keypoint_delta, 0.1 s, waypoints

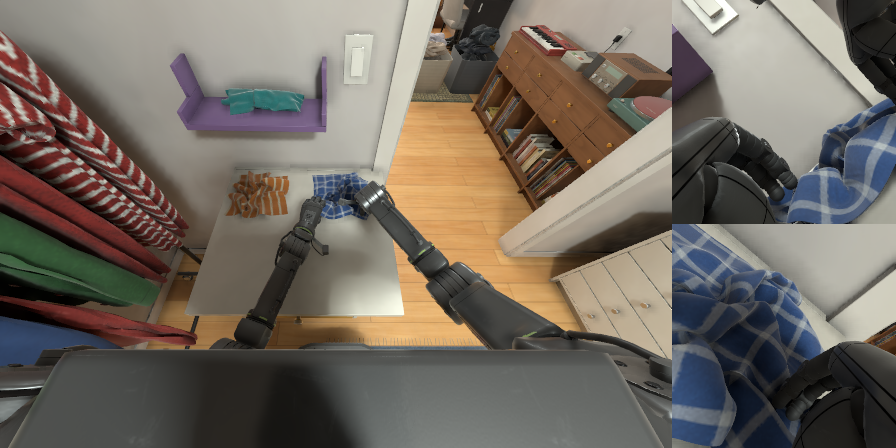R 106 635 474, 0 100 0, 18 0 98, 35, tips 12 15 105, 18 63 105, 3 62 105, -10 62 102, -23 64 92. L -39 618 451, 18 72 67, -19 69 -69, 24, tips 13 -21 105, 17 -58 105, 3 -58 105, -10 -58 102, -23 -62 92. Base. Head 0 57. Camera 1467, 2 84 54, 100 -2 0

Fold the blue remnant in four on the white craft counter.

R503502505500500513495500488t500506500i500493500m500492500r500492500l500492500 L499499501503492507498511489t500494500i500508500m500508500r500508500l500506500 B500500500 E501497
